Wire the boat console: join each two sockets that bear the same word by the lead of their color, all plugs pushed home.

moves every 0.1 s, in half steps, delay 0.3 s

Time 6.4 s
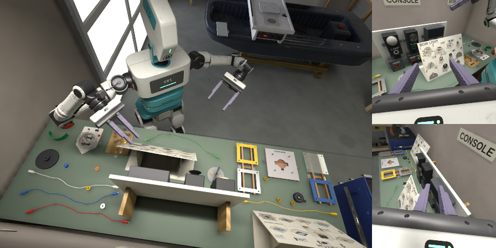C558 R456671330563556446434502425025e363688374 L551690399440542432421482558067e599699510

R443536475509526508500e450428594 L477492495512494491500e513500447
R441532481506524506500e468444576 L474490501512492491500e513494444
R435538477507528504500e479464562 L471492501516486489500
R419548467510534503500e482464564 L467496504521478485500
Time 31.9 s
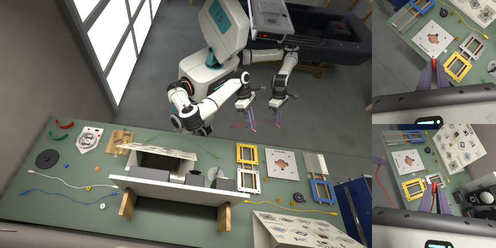C558 R590693362535577447435479427013e505648352 L641718383521588457422488438013e668665471

B495500431
B496500436
R500500500 B496500441
L502500501 B496500446
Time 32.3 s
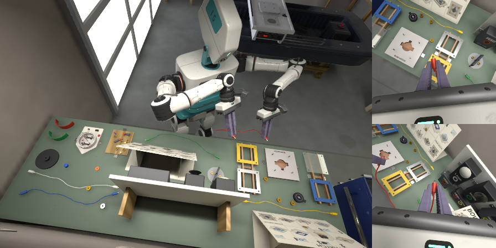C558 R564693355522577440420479444013e479648364 L619718364510588454410488457013e665665444

B497500452
B497500458
L503500499 B497500465
R502500501 B498500472
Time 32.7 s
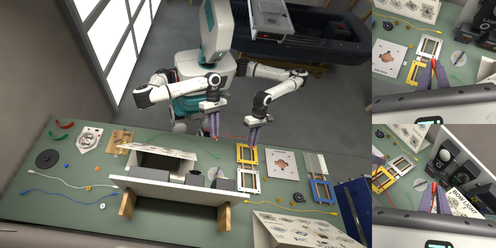C558 R543693353511577437411479459013e463648377 L599718352502588453404488474013e659665424

B499500479
R503500499 B499500486
L502500501 B499500493
hold
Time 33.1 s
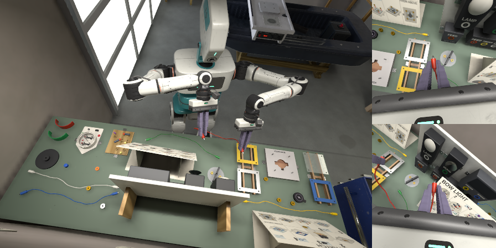C558 R532693354504577436407479468013e455648385 L587717348497588453402488484013e655666414

hold
hold
hold
hold
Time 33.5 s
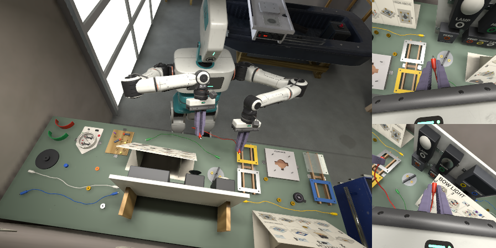C558 R530693355503577436407479470013e454648386 L585718347496588453402488486013e654666413

hold
hold
R499504495501504498500 L495512490500502500500
R499508490502508497500 L487528478500506500500
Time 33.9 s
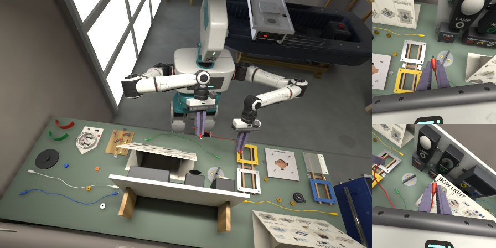C558 R530693355503577436407479470013e454648386 L585718347496588453402488486013e654666413

R499512483503510495500 L479548461502508501500
R498514480504514493500 L472560450502510501500
R497516477504516493500 L469566446501512503500
R499516478504516493500 L470568445500512504500
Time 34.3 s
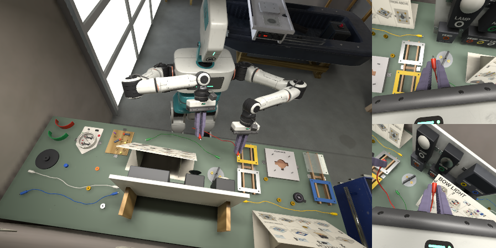C558 R530695353501578437405481475013e454649385 L582724342494588454401488489013e652668410

R501514479503514495500 L469566444500512504500
R500512481500514496500 L468566445499512506500
R498512480500514496500 L469568444499512509500e474534477
R498512480502514497500 L469568444501512510500e471536478
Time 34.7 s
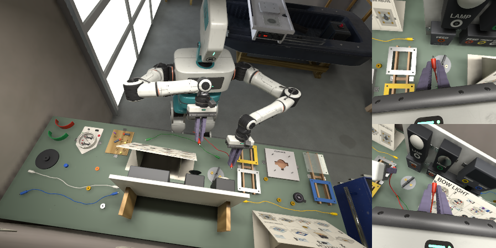C558 R529698348498580440402487486013e456651383 L576738330488589456401486498013e646676402

R500512481502516497500 L469564446501512510500
R501510482502514497500 L471560452500512512500
R502508485502510497500 L479544466500508512500
R501506491501508498500 L486526480500506507500
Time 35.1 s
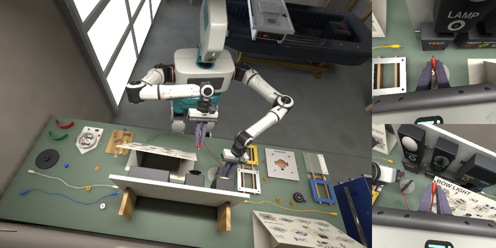C558 R529701343493581442401490497013e459653382 L569754318479588458402480507013e639685396

L494512491
R500500500
hold
hold
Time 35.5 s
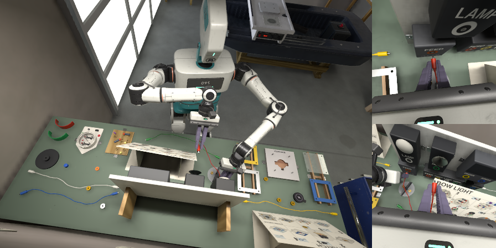C558 R529702341491582443400491503013e461654381 L566761313472587460404474512013e635691394

hold
hold
R501500498
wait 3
L500500493499500502500
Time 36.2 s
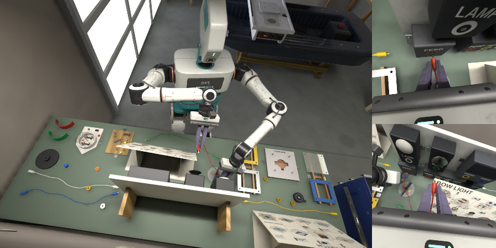C558 R530702341491582443400491503013e461654381 L565761313472587460404474512013e635691394

L499500486
L498500487497498501500
R500498500 L499500490
L499500490500500500500
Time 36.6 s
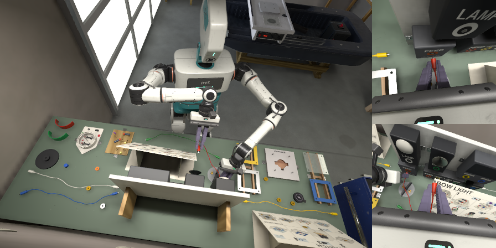C558 R530702341491582443400491503013e461654381 L565761311471587460404474512013e635691394

L501500487
L500498481
L500498477
hold
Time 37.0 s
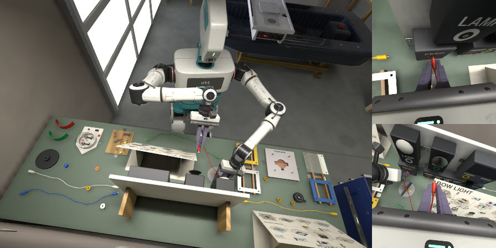C558 R530702341491582443400491503013e461654381 L565761310471587460404474511013e633692393

L501496479
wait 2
L501496475493498500500
L500496469492498502500
L499496467
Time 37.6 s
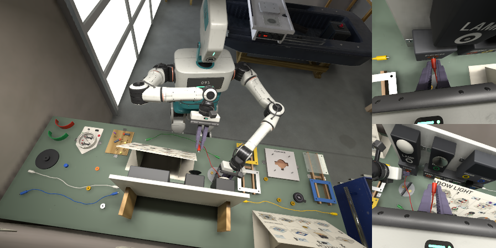C558 R530702341491581443400491503013e461654381 L565761310471588461404474511013e632692393

L501496463490496501500
L501496463
hold
hold
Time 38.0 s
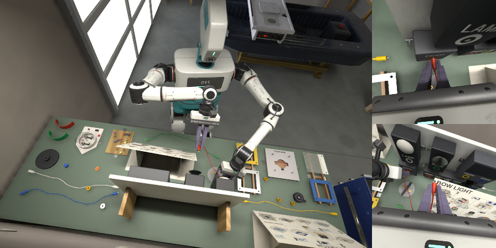C558 R530701342491581443400491503013e461654381 L565761309471588462404474511013e631692392

L501496468
L501496468
L501496463485496502500
L501498461482494503500
L501496461
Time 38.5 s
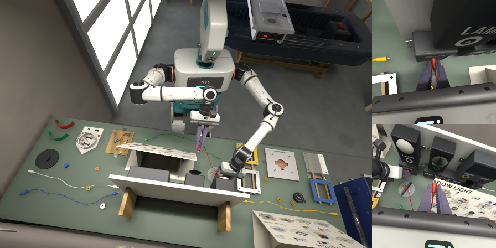C558 R530701342491581443400491503013e461654381 L565761308472588461404474511013e631692392

L501496461485496502500
hold
hold
L502496471487496502500
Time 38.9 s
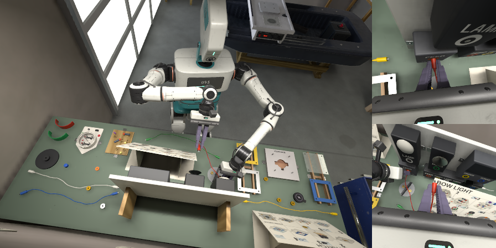C558 R530701342491581443400491503013e461654381 L565761308471587459404474511013e632692393

L502496480490498501500
L502496492
L502498501493498500512
hold
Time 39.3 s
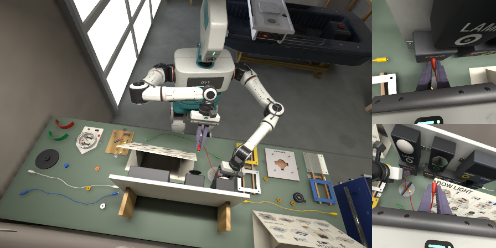C558 R530702341491581443400491503013e461654381 L565761308472586458404474511013e632692393

L502496501497500501500
hold
hold
hold
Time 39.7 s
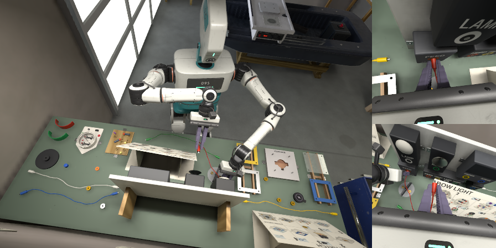C558 R529702341491582443400491503013e461654381 L565761308472585456404474512025e634692394

R506506506502502501500 L502492504501498498500
R512514514 L508482507504496498500
R522530525504504505500 L516464512507494497500
R533548534506508509500e558486493 L525454520509490494500
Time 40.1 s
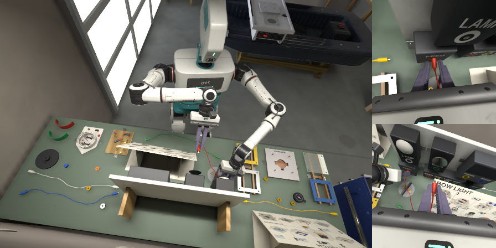C558 R530702341491582443400491503013e462654381 L565761309472585456404474511025e634692394

R537566532507508511500e569484495 L539460533512484488500
R534580525506504513500e566508491 L550474544518478485500
R523592505503498514500 L562492552521474485500
R513596482499494513500 L570500554523470486500
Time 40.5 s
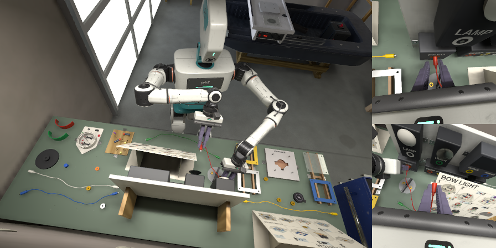C558 R535710347484583446401486507013e473652380 L570752312478588458403477504025e637684395

R504590463497494512500 L574494552523470488500
R498580450496496514500 L572480551523472488500
R488566439495500516500 L566472549523472488500
R480554432497504517500 L559470550523472488500
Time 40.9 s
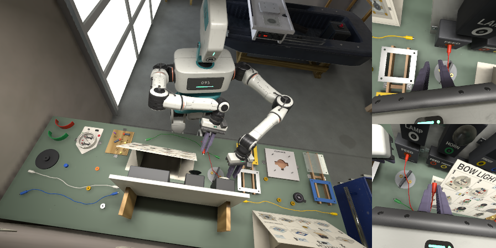C558 R540731346476581447403475506013e484661377 L584750324495595470403489481025e641680398

R477550430500508516500 L556468550525470489500
R475552433499508518500 L553466551525470489500e500472504
R480558436501504517500 L549466551526470492500
R489562442502502515500 L544468548523472493500
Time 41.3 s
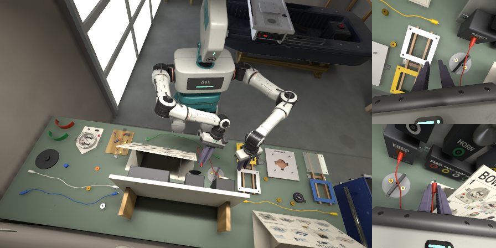C558 R537745332465577446407463508013e491670375 L598744335507599487409502459025e643675400

R494548456501500510500 L530478535516478496500
R498530476501498505500 L517486522511486497500
R500514488 L508492510
hold
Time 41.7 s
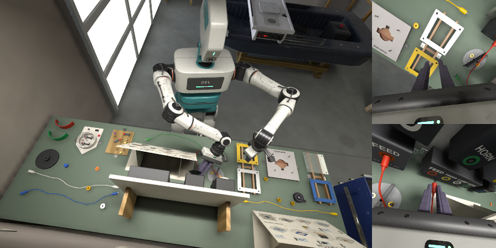C558 R533758319453572449413451511013e500681376 L608737346513599506420515442025e644671402

hold
hold
R499498495497498501500
R498498487495498501500
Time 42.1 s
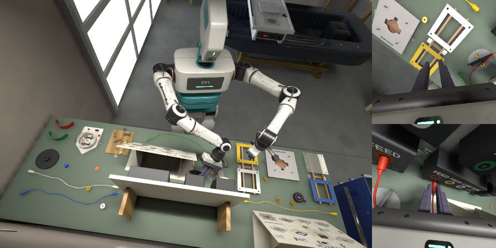C558 R533761317452572449414450510013e501683376 L610736348514598510423517439025e644670402

R498498487
R499500490
R498500487
R497500486
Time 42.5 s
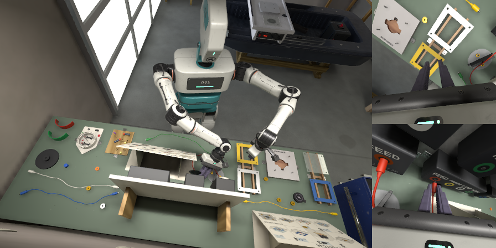C558 R533760315452570447414450511013e501683376 L610736348514598510423517439025e644670402

R495498481
R496498476
R496496479
R497496482
